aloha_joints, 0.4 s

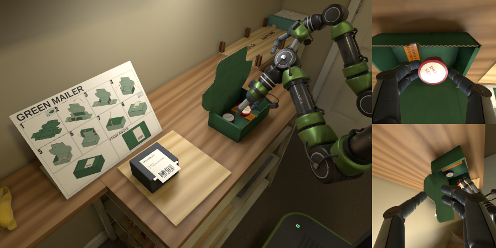R joints 18 7 127 21 -82 -144, 558 -240 228, 34 57 -74, -86 52 0, 27, tips 0 -23 145, 12 22 146, -12 21 146. L joints -36 12 104 -47 -113 -74, 524 19 103, 35 -6 -94, 12 99 -2, 51, tips 0 34 145, 12 -34 147, -12 -35 147. Torso joints 662. Base. Camera 191 731 720, 49 -55 -68, -74 -67 1
[-0.624, 0.212, 1.822, -0.825, -1.966, -1.293, 0.41, 0.000, 0.034, 0.145, 0.012, -0.034, 0.147, -0.012, -0.035, 0.147, 0.314, 0.118, 2.216, 0.365, -1.426, -2.512, 0.21, 0.000, -0.023, 0.145, 0.012, 0.022, 0.146, -0.012, 0.021, 0.146, 0.662, 0.000, 0.000, 0.000]

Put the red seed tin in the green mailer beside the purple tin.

[-0.571, 0.280, 1.565, -0.703, -1.964, -1.272, 0.29, 0.000, 0.025, 0.143, 0.012, -0.029, 0.146, -0.012, -0.026, 0.146, 0.315, 0.118, 2.214, 0.366, -1.425, -2.513, 0.21, 0.000, -0.023, 0.145, 0.012, 0.022, 0.146, -0.012, 0.021, 0.146, 0.662, 0.000, 0.000, 0.000]
